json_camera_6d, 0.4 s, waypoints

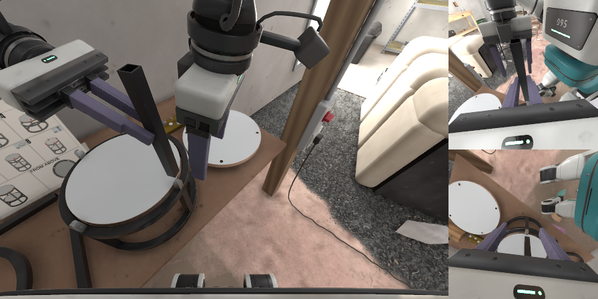R -27 2 313, -14 60 79, -30 73 -61, 90. L -121 -31 278, 82 52 22, -30 73 -61, 19. Base. Head 0 50. Camera 1161, 0 -64 -77
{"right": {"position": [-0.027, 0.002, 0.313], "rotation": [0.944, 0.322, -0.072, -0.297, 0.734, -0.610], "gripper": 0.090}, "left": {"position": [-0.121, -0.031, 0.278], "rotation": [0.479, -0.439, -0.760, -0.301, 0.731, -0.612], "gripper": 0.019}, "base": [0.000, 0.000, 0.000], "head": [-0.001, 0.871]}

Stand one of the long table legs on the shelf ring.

{"right": {"position": [-0.027, 0.002, 0.312], "rotation": [0.945, 0.320, -0.067, -0.293, 0.736, -0.611], "gripper": 0.090}, "left": {"position": [-0.121, -0.027, 0.283], "rotation": [0.478, -0.439, -0.760, -0.300, 0.732, -0.612], "gripper": 0.000}, "base": [0.000, 0.000, 0.000], "head": [-0.003, 0.871]}
